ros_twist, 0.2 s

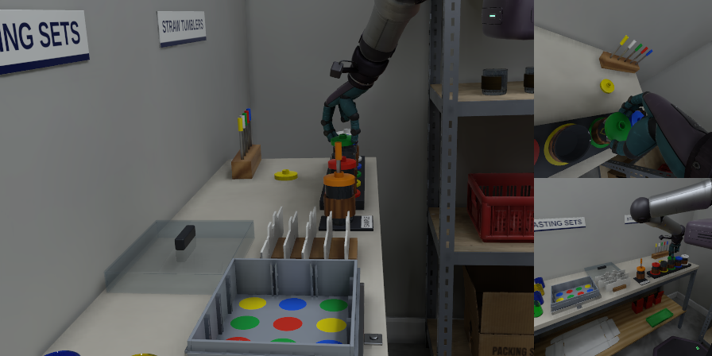R 432 -158 113, -7 -5 -100, 74 -67 -3, 51, tips 15 14 124, 24 80 126, 6 80 125, -10 43 56, -22 41 51. Base. Camera 373 1251 385, 16 -95 -25, -99 -16 -5

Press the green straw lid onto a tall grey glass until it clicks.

twist: {linear: {x: 0.001, y: 0.001, z: -0.015}, angular: {x: -0.08, y: 0.08, z: -0.01}}
gripper: {position: 0.037}
thumb: {thumb_x: 0.000, thumb_y: 0.000, thumb_z: 0.000}
index: {index_x: 0.000, index_y: 0.000, index_z: 0.000}
middle: {middle_x: 0.000, middle_y: 0.000, middle_z: 0.000}
ring: {ring_x: 0.000, ring_y: 0.000, ring_z: 0.000}
little: {little_x: 0.000, little_y: 0.000, little_z: 0.000}
cmd_vel: {linear: {x: 0.000, y: 0.000}, angular: {z: 0.00}}
